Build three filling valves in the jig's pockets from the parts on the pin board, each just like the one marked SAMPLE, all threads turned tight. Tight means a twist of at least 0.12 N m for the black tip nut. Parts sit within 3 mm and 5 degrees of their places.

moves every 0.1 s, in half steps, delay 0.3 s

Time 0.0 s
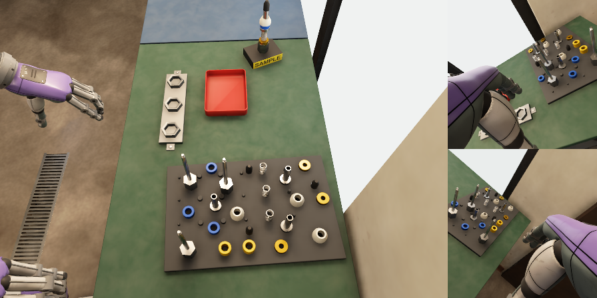C559 R424618266500600500599500517096t515488623i521606624m504606625r487607622e407587189 L414636352500600500401500483096t515512623i521394624m504394625r487393622e326601385

hold
R498492500e509506505 L500492500e495488497
R498476500e520510513 L498476500e491462493
R498460498500500498500e523502516 L498458500500500498500e486436490
R500452500e517490515 L500450500e485422486
R500456500e511486514 L500456500e490424488
R502470500e508492511 L500470500e494440489
R504490501500500502500e510506509 L502490500500500502500e499464492
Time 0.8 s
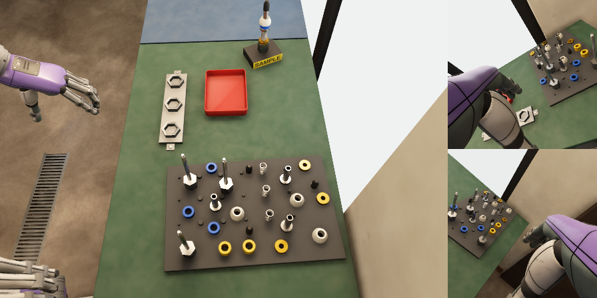C559 R423611266501600500599499517096t515488623i521606624m504606625r487607622e410588191 L414629352501600500401501483096t515512623i521394624m504394625r487393622e324594384

Re507512507 L502504500e501488496
hold
hold
hold
hold
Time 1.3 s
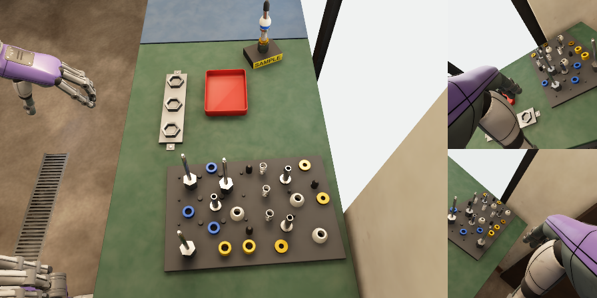C559 R424607266500600500599500517096t515488623i521606624m504606625r487607622e413587193 L414625352499600500401500483096t515512623i521394624m504394625r487393622e322581381

B506503500
B518510501
B532517502
B544523502
B551527502
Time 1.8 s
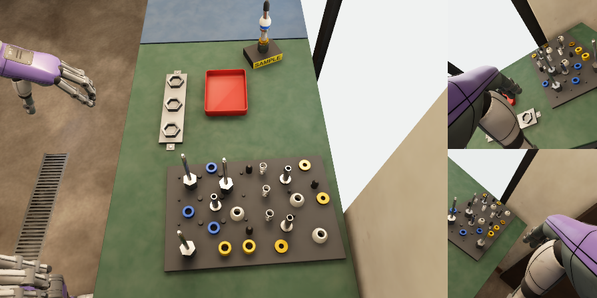C559 R425606268501600501599499517096t515488623i521606624m504606625r487607622e415587196 L416624353500600500401500483096t515512623i521394624m504394625r487393622e325581383

B552527503
B549526503
B541522502
R498500498 B529515501
B516508501
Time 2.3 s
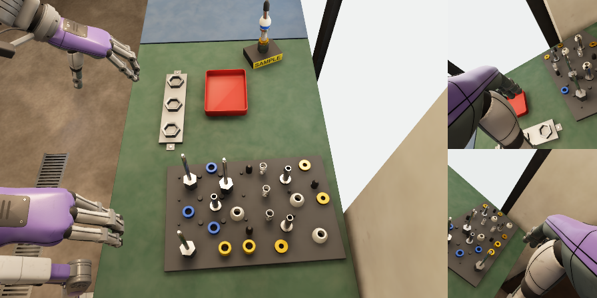C559 R447607285500600500598500518096t515488623i521606624m504606625r487607622e434587210 L436625370500600500402500482096t515512623i521394624m504394625r487393622e342581397

hold
hold
hold
hold
hold
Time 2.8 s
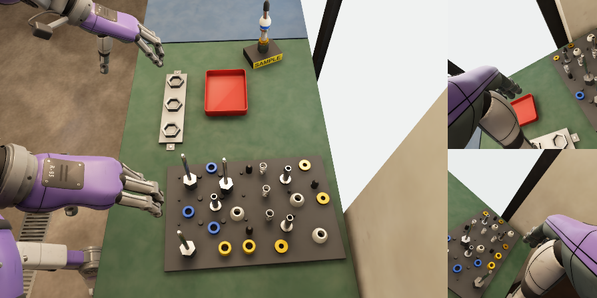C559 R456607293500600500598500518096t515488623i521606624m504606625r487607622e446587220 L446625378500600500402500482096t515512623i521394624m504394625r487393622e353581406

hold
hold
hold
hold
hold
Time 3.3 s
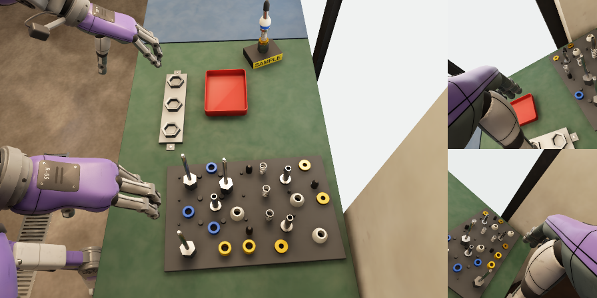C559 R456607292500600500598500518096t515488623i521606624m504606625r487607622e446587219 L445625378500600500402500482096t515512623i521394624m504394625r487393622e353581406

B500500495
B500500482
B500500465
B500500449
B500500437
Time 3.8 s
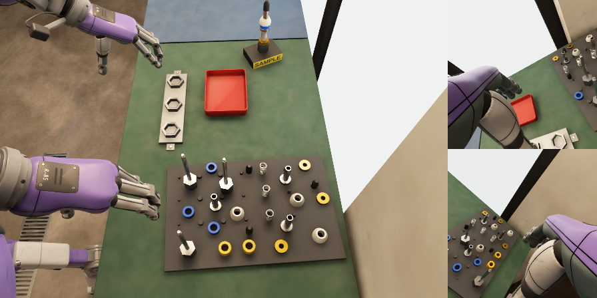C559 R456607292500600500599500517096t515488623i521606624m504606625r487607622e445587219 L446625377500600500401500483096t515512623i521394624m504394625r487393622e353581406

B500500432
B500500431
B500500437
B500500449
B500500465
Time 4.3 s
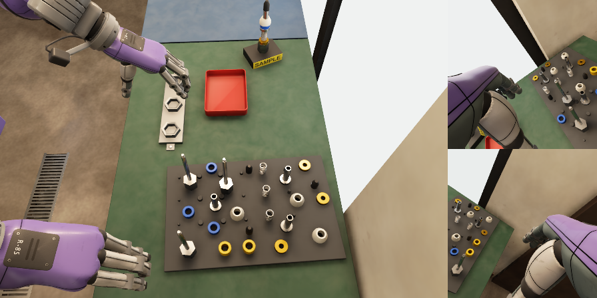C559 R455607270500600500600500497096t515488623i521606624m504606625r487607622e432587203 L463625355500600500400500504096t515512623i521394624m504394625r487393622e376581404

B500500481
hold
hold
hold
hold
